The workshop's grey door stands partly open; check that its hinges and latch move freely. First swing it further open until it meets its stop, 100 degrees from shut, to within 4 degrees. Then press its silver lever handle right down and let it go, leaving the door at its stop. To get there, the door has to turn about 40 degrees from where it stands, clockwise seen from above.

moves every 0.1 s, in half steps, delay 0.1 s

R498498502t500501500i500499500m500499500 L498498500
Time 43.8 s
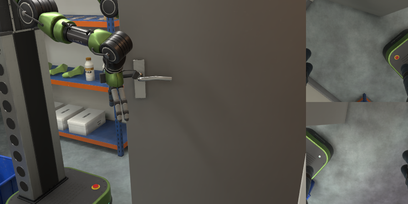C521 R468601499501600499536499407126t500425646i512574647m488574647e403520528 L519601598506600496402505479126t500575645i512426647m488426647e455525637

R500496500500502498500t500509500i500491500m500491500 L494502505498498498500
R502494498501506494500t500512500i500488500m500488500 L489506509495494494500
R507490491503512488500t500511499i500489499m500489499 L478514519489486491500
R512486484504518481500t500510499i500490499m500490499 L469520526482480488500
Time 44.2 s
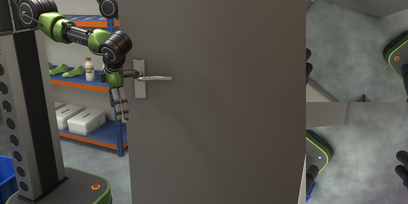C521 R469600499504600500533499406108t500437646i512561647m488561647e402521528 L518602599508599494403506475126t500575645i512426647m488426647e451527639

R518478478505520477500t500511500i500489500m500489500 L456526537476474487500
R519468476507522473500t500512500i500488500m500488500 L447526550472472487500
R519454476511522471500t500505501i500496501m500496501 L435522562471470489500
R518446478513522470500t500517500i500487500m500487500 L423516569469470492500
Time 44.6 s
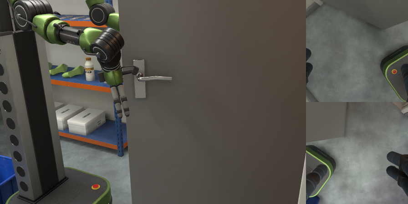C521 R472596495517599502522498403084t500449646i512550647m488550647e399522527 L511606605516597483408508461126t500575645i512426647m488426647e439534646

R516438480515522472500t500503500i500498500m500498500 L414510574469470495500
R516430482517522472500t500516498i500487499m500487499 L408508579470468497500
R519422490519520474500t500496500i500502500m500502500 L405504581472468499500
R524416499521520475500t500495500 L401504584474466501500
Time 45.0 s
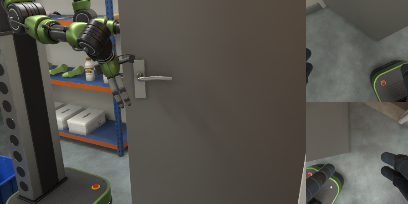C521 R476584492535593509508506401063t500461645i512541647m488541647e393525526 L495608619524592468419501442126t500575645i512426647m488426647e411541657

R532414516522516479500i500505500m500505500 L401502582476466501500
R541420538522514485500 L399502582476466503500
R543430557521506490500 L400500578478466503500
R543444572520498496500 L406500573480466504500
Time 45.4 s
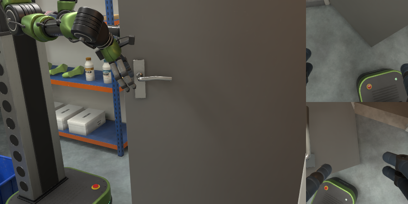C521 R482571495544588516501517401075t500453646i512545647m488545647e392526526 L479608631530587461430492429126t500575645i512426647m488426647e394540657

R532456571516492498500 L417500562484468504500
R523466562512488503500 L429500550486474504500
R513476547508488503500 L448500536490480503500
R506484532506488503500 L465500524494486501500
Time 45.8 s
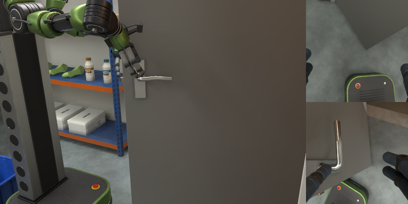C521 R488563508543586526506526404075t500453646i512546647m488546647e396525528 L465608642536583458445482418126t500575645i512426647m488426647e380537646

R502490520 L478500515
hold
hold
L498498502500500502500
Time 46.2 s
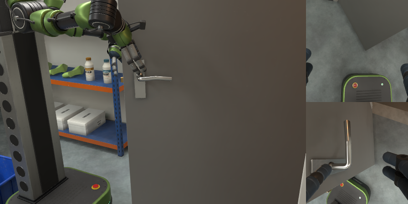C521 R488562510542586529509528404075t500453646i512546647m488546647e397524528 L462608643538583458448482417126t500575645i512426647m488426647e378536643

hold
hold
L498500500
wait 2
R496498502 L496500502
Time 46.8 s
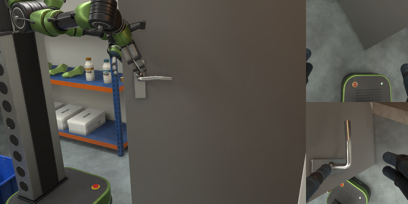C521 R488562510542586529509528404075t500453646i512546647m488546647e397524528 L462608643537583458448481417126t500575645i512426647m488426647e378536644

hold
R496498502
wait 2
R496496517t500505500i500495500m500495500
R495496531
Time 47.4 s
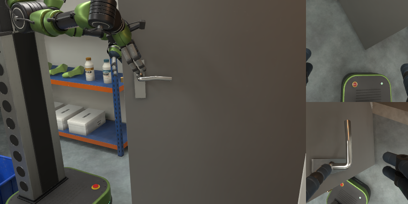C521 R488562510542586529509528404075t500453646i512546647m488546647e397524529 L462608643537583458448481417126t500575645i512426647m488426647e378536643

R495494543t500505500i500495500m500495500
R495494545t500505500i500495500m500495500
R495494547500502500500t500505500i500495500m500495500
R495496547t500505500i500495500m500495500
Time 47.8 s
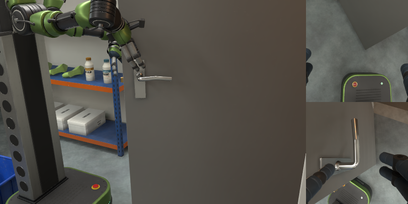C521 R487562517542586529509528404062t500460646i512539647m488539647e394527533 L462608643537583458448481417126t500575645i512426647m488426647e378536643

R496494549t500505500i500495500m500495500
R496494555t500505500i500495500m500495500
R493494563502502500500t500505500i500495500m500495500
R493498577t500505500i500495500m500495500
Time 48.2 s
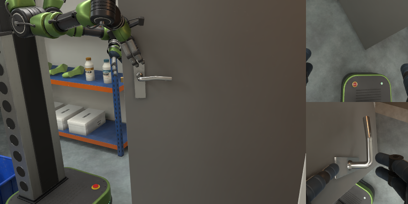C521 R487561525542586529508528404049t500467646i512533647m488533647e391530538 L462608643537583458448481417126t500575645i512426647m488426647e378536643

R492498589500504500500t500505500i500495500m500495500
R492500602t500506500i500495500m500495500
R493500612500504500500t500506500i500495500m500495500
R496500619500504500500t500506500i500494500m500494500
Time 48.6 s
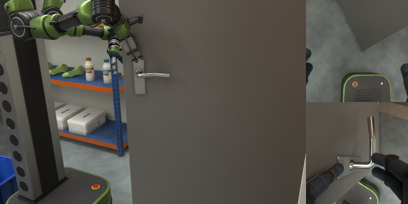C521 R486561538542586529506529404038t500473646i512528647m488528647e387533543 L462608643537583458448481417126t500575645i512426647m488426647e378536643

R500498623500506500500t500506500i500495500m500495500
R503498627t500506500i500495500m500495500
R507498630502504500500t500506500i500495500m500495500
R509500630502504500500t500506500i500495500m500495500
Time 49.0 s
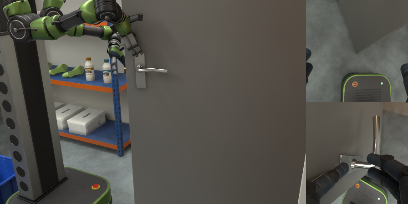C521 R485561561542586527503529404023t500482646i512521647m488521647e381537553 L462608643537583458448481417126t500575645i512426647m488426647e378536643

R513500629502504500500t500505500i500494500m500494500
R517500629502506498500t500505500i500494500m500494500
R521498626t500505500i500494500m500494500
R525498626502506500500t500505500i500494500m500494500
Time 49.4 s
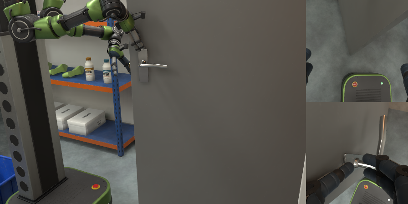C521 R488561583543586527500530404009t500489646i512515647m488515647e380537559 L462608643537583458448481417126t500575645i512426647m488426647e378536643

R528498624t500505500i500494500m500494500
R532498623502504500500t500504500i500494500m500494500
R536498623502504500500i500494500m500494500
R538498620502506500500t500504498i500496498m500496498
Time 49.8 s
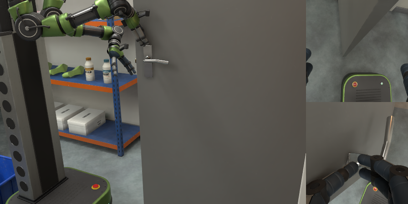C521 R493561605543586526497530405000t500495646i512508647m488508647e385535565 L462608644537583458448481417126t500575645i512426647m488426647e378536643

R542498616t500512493i500490495m500490495
R541498608502504498500t500520488i500484492m500484492
R540496598502504498500t500518490
R538498588502504500500t500510495i500491496m500491496
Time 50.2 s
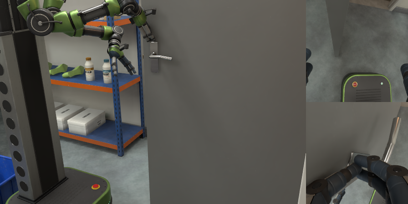C521 R500561622544586526495531405000t500499643i512504645m488504645e392532570 L462608644537583458448481417126t500575645i512426647m488426647e378536643

R537496578502504500500t500503499i500497499m500497499
R534498571502504500500t500498501i500501501m500501501
R531498563i500501500m500501500
R529498555502502500500t500499500
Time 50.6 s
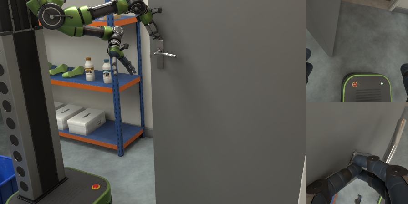C521 R507561638544586525492532405000t500497644i512505646m488505646e401526579 L462608644537583458448481417126t500575645i512426647m488426647e378536643

R526496549502502500500
R523496542
R518498536502502500500
R516498530
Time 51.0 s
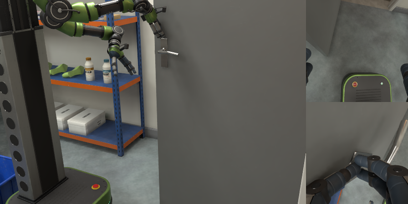C521 R512561647544586525491532406000t500497644i512505646m488505646e407521583 L462608644537583458448481417126t500575645i512426647m488426647e378536643

R513496525t500501500
R510496521i500499500m500499500
R508498517500502498500
R508498515
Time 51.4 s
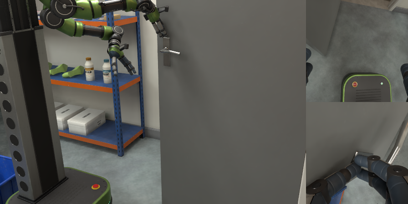C521 R514561651544586526491533406000t500498644i512506646m488506646e409519585 L462608644537583458448481417126t500575645i512426647m488426647e378536643

Rt500499500
R508500513498502502500t500498500i500499499m500499499
hold
L500500504
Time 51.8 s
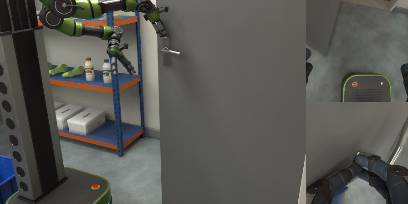C521 R515561651545585527491534406000t500499644i512506647m488506647e409519585 L462608643537583459448481417126t500575645i512426647m488426647e378536643

Rt500498500
R507498509
R501498492496504500500
R499498472498504500500
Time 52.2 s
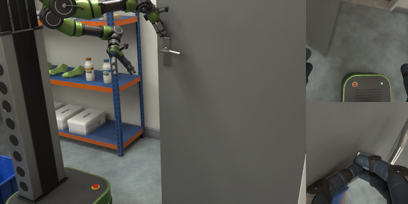C521 R515561651545585527491535407000t500499644i512507646m488507646e409519585 L462607643537583459448481416126t500575645i512426647m488426647e378536643

R506500447498506500500
R514506428496508502500i500498500m500498500 L498500500
R527510422496510502500 L496498498
R536520425496510502500
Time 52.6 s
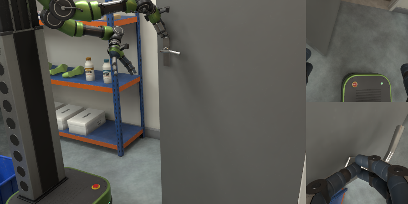C521 R516561645546585525489534407000t500497644i512506646m488506646e408521582 L462608644537583458448481417126t500575645i512426647m488426647e378536644

R543536437498510500500 L496498496
R543546451498508500500t500501500
R533550472498508500500 L500500502
R518542486498506500500
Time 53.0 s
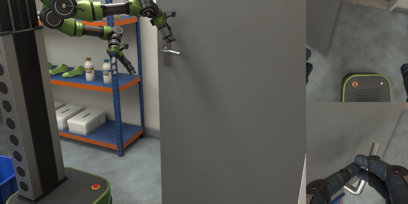C521 R524567633547586522483532407000t500497644i512505646m488505646e412518579 L462608643537583458448481417126t500575645i512426647m488426647e378536643

R505536493 L498498502
R501530494498502498500
R499530494498504498500
R498532496498506498500
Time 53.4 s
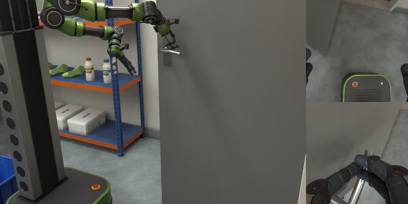C521 R527574631547586519481531407000t500497644i512505646m488505646e415515579 L462608644537583458448481417126t500575645i512426647m488426647e378536643

R496542500498508498500m500499500
R494546503498508498500
R491546505496508498500
R487544506496508498500
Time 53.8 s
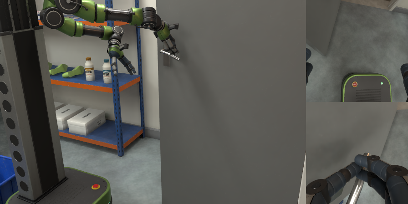C521 R527581631549586516477530408000t500497644i512505646m488504646e416514581 L462608644537583458448481417126t500575645i512426647m488426647e378536643

R485540508i500498499m500501500
R483534508498506498500m500501500
R485526508
R485520508
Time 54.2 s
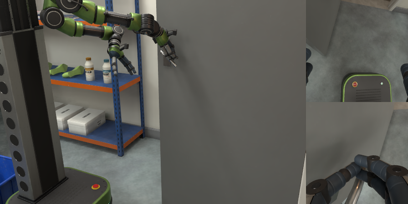C521 R525588632550586512473529408000t500496644i512505646m488504645e416514583 L462608644537583458448481417126t500575645i512426647m488426647e378536643

R489512505
hold
R488510503
Rt500501499
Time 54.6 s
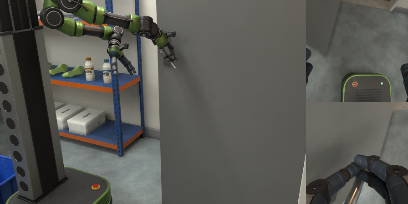C521 R525589633551585512473529408000t500496644i512505646m488503645e416513583 L462608644537583458448481417126t500575645i512426647m488426647e378536643

Rm500502501
R488508503t500500499
R494496501500498502500
R502484498500496502500
R507468495502494504500t500501500 L498498498
R511452491504492502500i500499500
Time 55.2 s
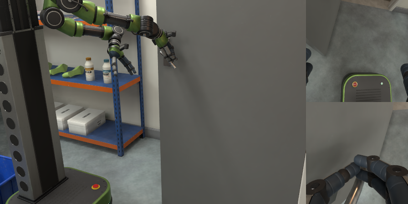C521 R525588633550586512473529408000t500496644i512504646m488504645e416513583 L462608644537583458448481417126t500575645i512426647m488426647e378536643

R507448491504492502500
R503448494504492502500
R500454496502492502500
R498458498502492502500
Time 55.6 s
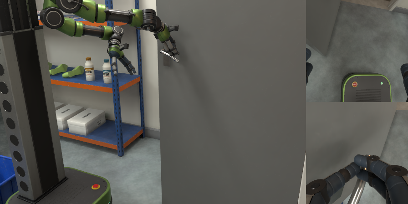C521 R527580632549586516477530407000t500496644i512505646m488505646e417514581 L462608644537583458448481417126t500575645i512426647m488426647e378536643

R494462501m500499500
R492464501
R492462499502498500500t500501500
R489458495
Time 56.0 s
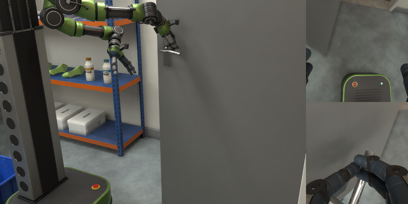C521 R527574632547586519480531407000t500496644i512505646m488505646e416515580 L462608644537583458448481417126t500575645i512426647m488426647e378536643

R478450480
R460444466i500500499m500500501
R440450451t500484506i500515505m500515505
R423460442t500453507i500540507m500541507
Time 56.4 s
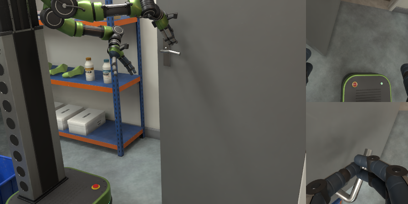C521 R523565628547586520481532407000t500496645i512505646m488506647e408522576 L462608644537583458448481417126t500575645i512426647m488426647e378536643

R412474440498502500500t500437502i500560501m500556502
R409482442t500448495i500549497m500550496
R409490448t500470493i500533493m500533493
R414494454
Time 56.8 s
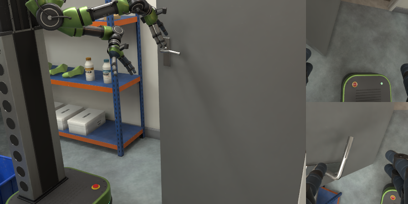C521 R508560618548586519480531407114t500432648i512563650m488563650e394532570 L462608643537583458448481417126t500575645i512426647m488426647e378536643

R425498462 L498500500
R438498469
R455500479
R468500486
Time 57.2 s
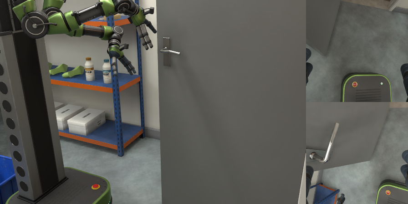C521 R497560612548586519480531407126t500425646i512573647m488573647e385535568 L462608644537583458448481417126t500575645i512426647m488426647e378536644

hold
R490500497
R496498498
hold
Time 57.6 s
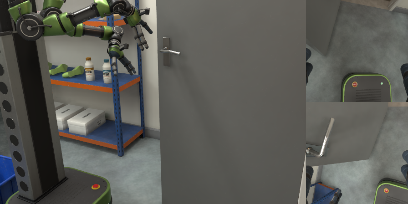C521 R494560610547586519480531407126t500425646i512573647m488574647e381537566 L462608644537583458448481417126t500575645i512426647m488426647e378536644

hold
hold
hold
hold
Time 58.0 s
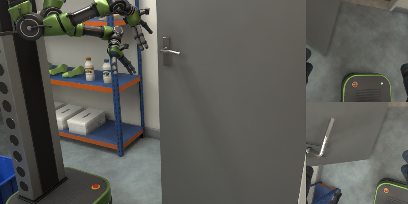C521 R494560610547586518480531407126t500425646i512573647m488574647e381537566 L462608644537583458448481417126t500575645i512426647m488426647e378536644

hold
hold
